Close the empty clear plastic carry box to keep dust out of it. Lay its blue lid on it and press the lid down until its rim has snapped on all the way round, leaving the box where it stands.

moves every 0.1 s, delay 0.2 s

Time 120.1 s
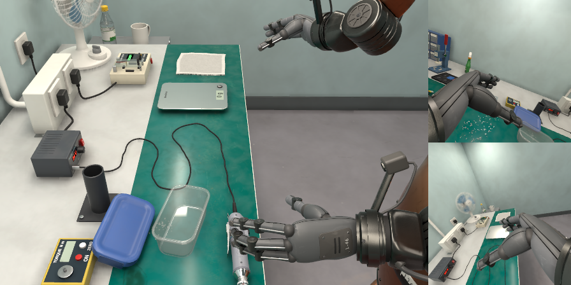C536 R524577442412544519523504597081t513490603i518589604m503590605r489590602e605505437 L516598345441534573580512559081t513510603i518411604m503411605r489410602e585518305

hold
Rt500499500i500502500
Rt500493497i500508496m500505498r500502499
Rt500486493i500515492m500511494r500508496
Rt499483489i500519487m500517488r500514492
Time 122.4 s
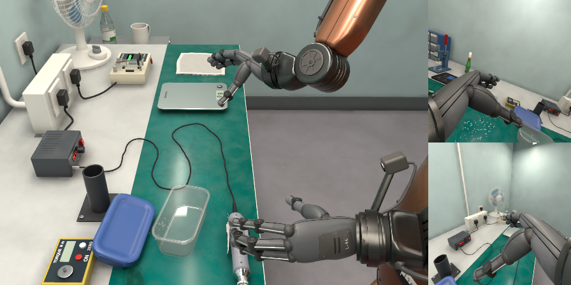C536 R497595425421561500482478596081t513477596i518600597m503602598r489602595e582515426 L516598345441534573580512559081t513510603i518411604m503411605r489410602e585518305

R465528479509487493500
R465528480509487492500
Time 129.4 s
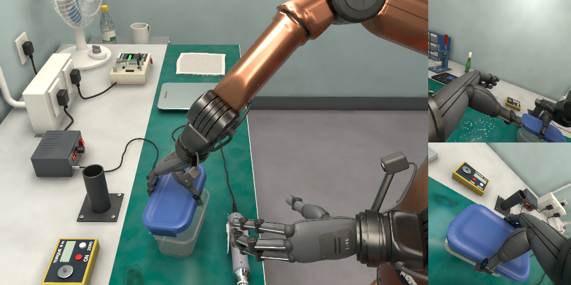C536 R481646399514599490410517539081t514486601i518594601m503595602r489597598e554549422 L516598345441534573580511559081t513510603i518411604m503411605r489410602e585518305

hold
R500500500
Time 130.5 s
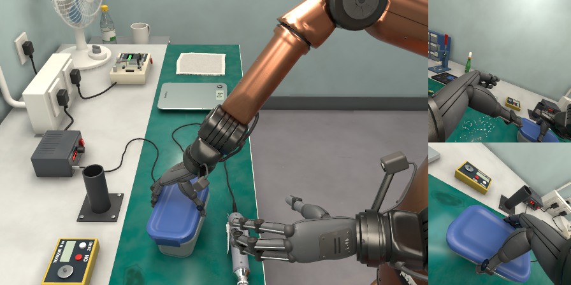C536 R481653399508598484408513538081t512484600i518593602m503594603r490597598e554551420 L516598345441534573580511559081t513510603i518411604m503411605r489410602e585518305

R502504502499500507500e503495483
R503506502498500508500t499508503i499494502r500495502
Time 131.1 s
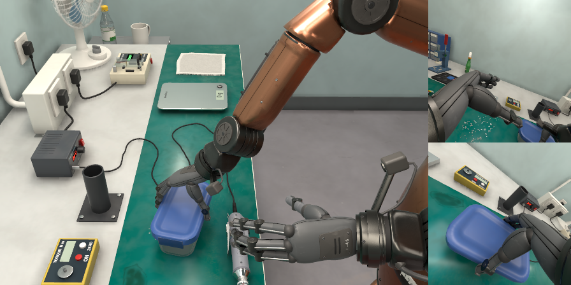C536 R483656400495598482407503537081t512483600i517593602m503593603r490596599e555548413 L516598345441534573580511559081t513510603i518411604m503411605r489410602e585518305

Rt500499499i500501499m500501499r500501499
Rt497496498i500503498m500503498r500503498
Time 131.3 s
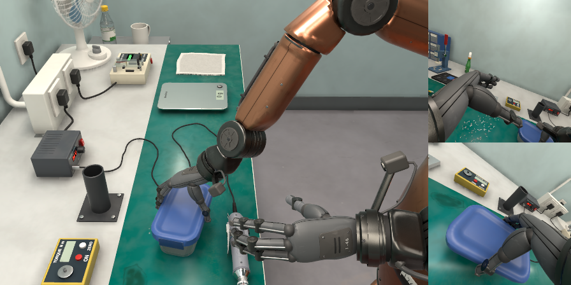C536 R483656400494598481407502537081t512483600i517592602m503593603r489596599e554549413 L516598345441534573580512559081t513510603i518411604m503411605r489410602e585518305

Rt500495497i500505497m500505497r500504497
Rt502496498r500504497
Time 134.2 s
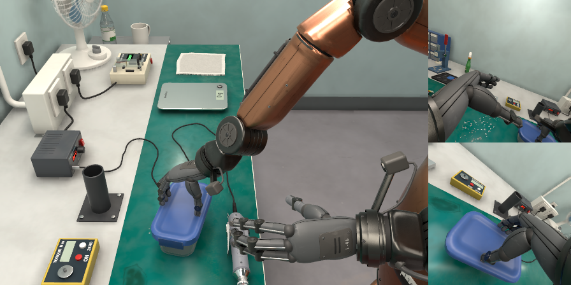C536 R482651399492599487408498540065t513500605i517578605m503578605r489579602e558546402 L516598345441534573580512559081t513510603i518411604m503411605r489410602e585518305

R501512500
R501514500t500501500
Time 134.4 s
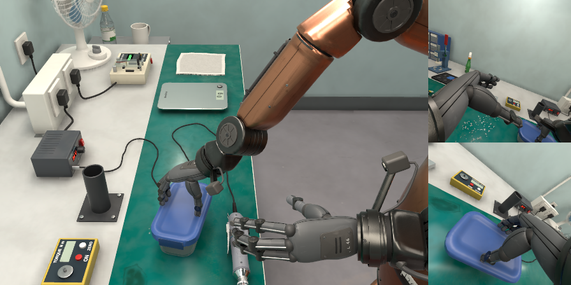C536 R482651399492599487408498540065t513500605i517578605m503578605r489579602e558546402 L516598345441534573580512559081t513510603i518411604m503411605r489410602e585518305

R501515500
R501518499t500502500
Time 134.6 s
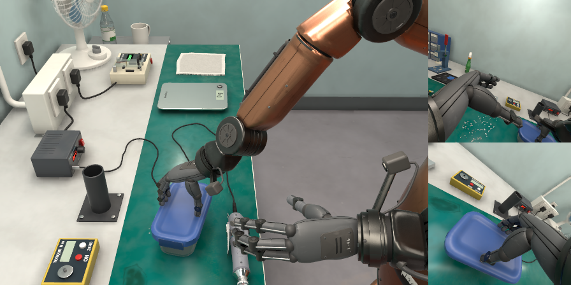C536 R482651399492599487409498540066t513499605i517578605m504577605r489579602e557546402 L516598345441534573580512559081t513510603i518411604m503411605r489410602e585518305

R502520499t500503500m499502501
R498501500500500500500
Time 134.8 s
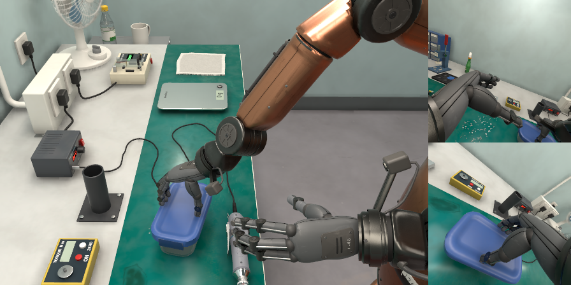C536 R482651399492599487408498540066t513499604i517578605m504577604r489579602e557546402 L516598345441534573580512559081t513510603i518411604m503411605r489410602e585518305

Rm499502502
hold
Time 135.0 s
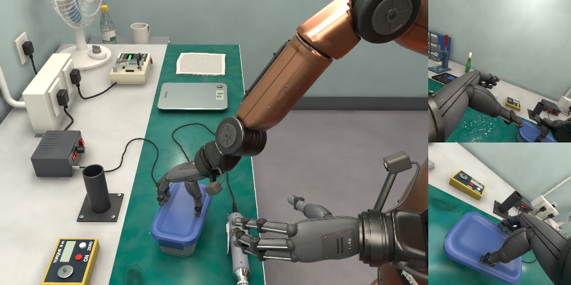C536 R482651399493599487408499540066t513499604i517578605m504578604r489579602e558546402 L516598345441534573580512559081t513510603i518411604m503411605r489410602e585518305

Rt500500501m500499501
Rt500499500
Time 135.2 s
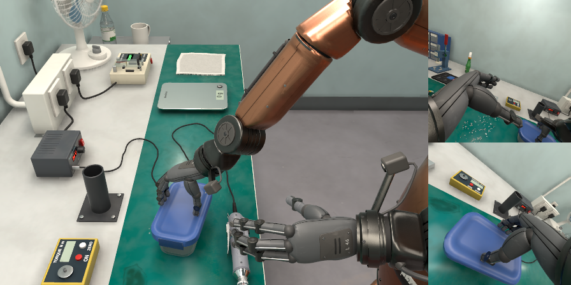C536 R481651400492599487408498540065t513501604i517578605m503579605r489579602e557546402 L516598345441534573580511559081t513510603i518411604m503411605r489410602e585518305

hold
Rm500499500
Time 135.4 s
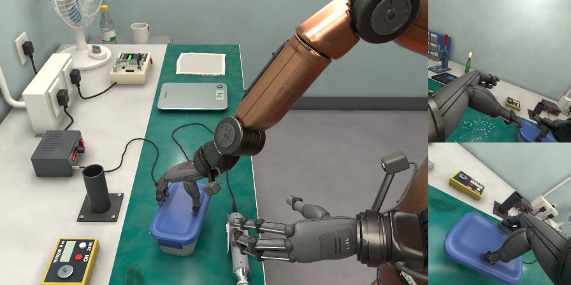C536 R481651399492599487409498540065t513501605i517578605m503579606r489579602e557546402 L516598345441534573580512559081t513510603i518411604m503411605r489410602e585518305

R501499500
R502496500t500498500i500501500r500501500
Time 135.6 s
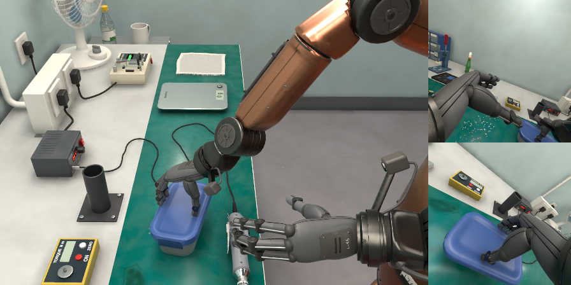C536 R481651400491599487409497540065t513501604i517578605m503579606r489579602e557546402 L516598345441534573580512559081t513510603i518411604m503411605r489410602e585518305

R502488500t500488499i500511499m500514499r500512499
R504479500t500483495i500519494m500517496r500519496
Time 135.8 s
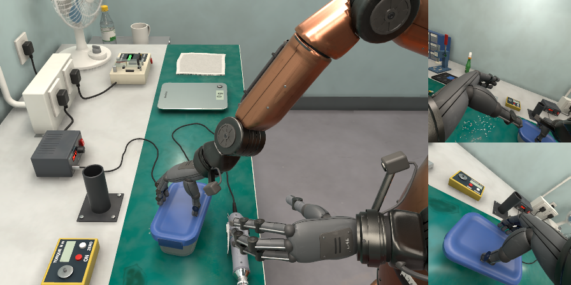C536 R481651400492599487409498540065t513501604i517578605m503578605r489579602e557546402 L516598345441534573580512559081t513510603i518411604m503411605r489410602e585518305

R510471501501501503500t500486495i500515494m500515496r500515496
R516465503502501508500t500491495i500509495m500508496r500508497
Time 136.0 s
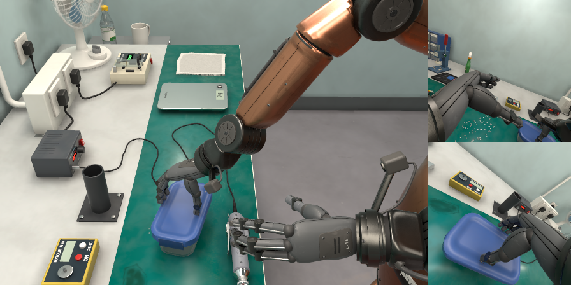C536 R481649400492599487409498540073t513497604i517582606m503582606r489582602e558545402 L516598345441534573580511559081t513510603i518411604m503411605r489410602e585518305

R523465504503501510500t500496498
R529467503503502511500r500501499
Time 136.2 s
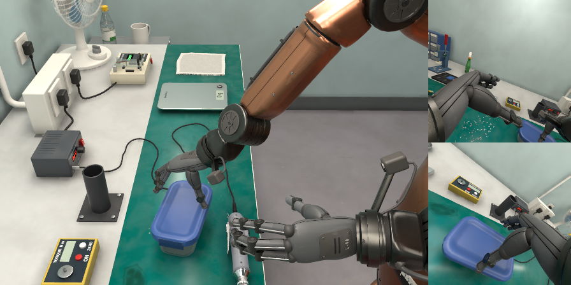C536 R484641400488599488409494541081t513484600i517594602m503595602r489596599e563535405 L516598345441534573580511559081t513510603i518411604m503411605r489410602e585518305

R529474502503502510500
R526482503503501508500t500500499
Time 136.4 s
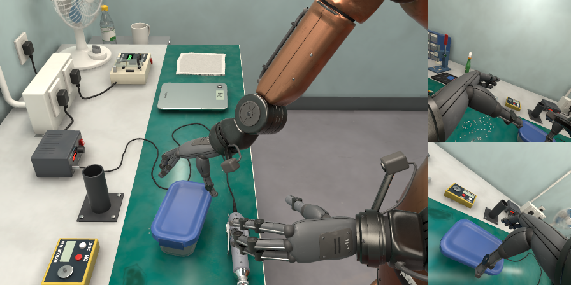C536 R489633401480598491410486542081t513482600i517596601m503597601r489598598e568528409 L516598345441534573580512559081t513510603i518411604m503411605r489410602e585518305

R520490503502501506500
R513494502501501504500
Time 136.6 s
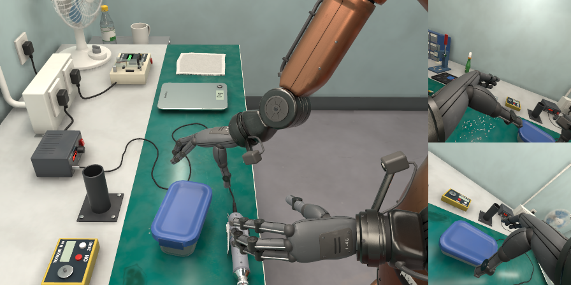C536 R494629401474596493412480542081t513481599i517596601m503597601r489598598e570526411 L516598345441534573580512559081t513510603i518411604m503411605r489410602e585518305

R507497500500500502500
hold
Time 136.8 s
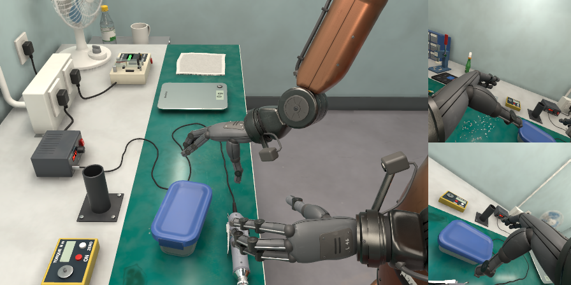C536 R498626402469595494413474543081t513482599i517596601m503597601r489598597e572523412 L516598345441534573580512559081t513510603i518411604m503411605r489410602e585518305

hold
hold
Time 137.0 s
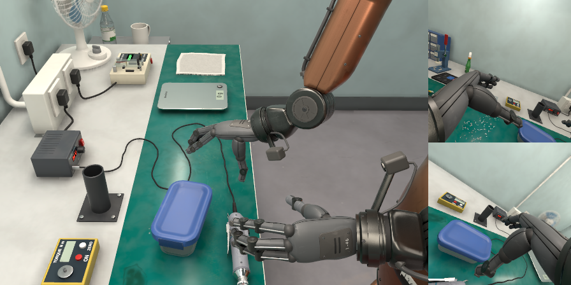C536 R500625402467594494414473543081t513482599i517596601m503597601r489598597e573523412 L516598345441534573580512559081t513510603i518411604m503411605r489410602e585518305

hold
hold
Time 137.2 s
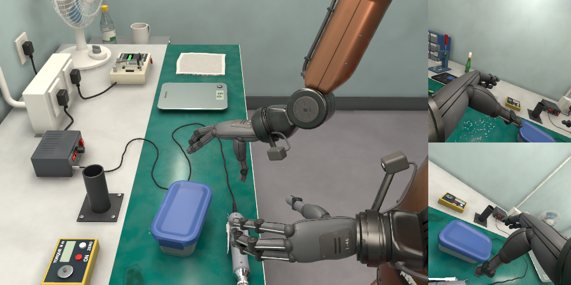C536 R500625402467594494414473543081t513482599i517596601m503597601r489598597e573523412 L516598345441534573580512559081t513510603i518411604m503411605r489410602e585518305

hold
hold
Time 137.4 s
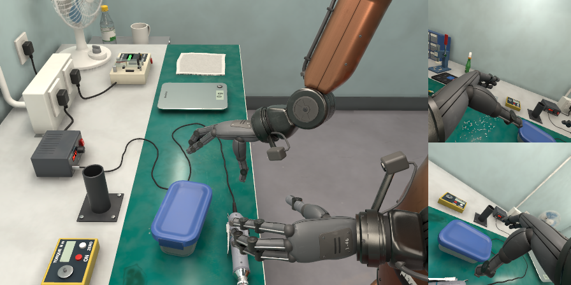C536 R500625402468594494414473543081t513482599i517596601m503597601r489598597e573523412 L516598345441534573580512559081t513510603i518411604m503411605r489410602e585518305

hold
hold
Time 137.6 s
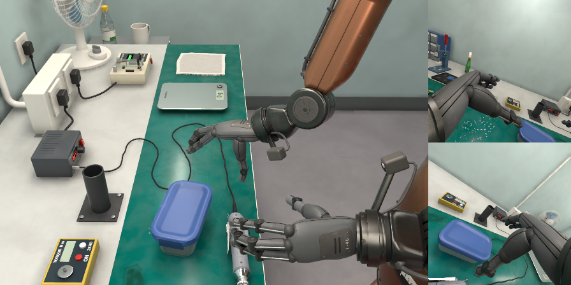C536 R500625402468594494414473543081t513482599i517596601m503597601r489598597e573523412 L516598345441534573580512559081t513510603i518411604m503411605r489410602e585518305

hold
hold
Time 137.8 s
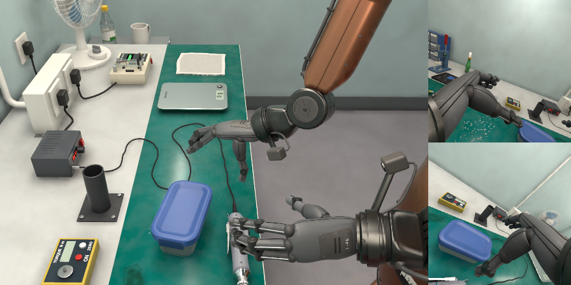C536 R500625402468594494414473543081t513482599i517596601m503597601r489598597e573523412 L516598345441534573580512559081t513510603i518411604m503411605r489410602e585518305

done
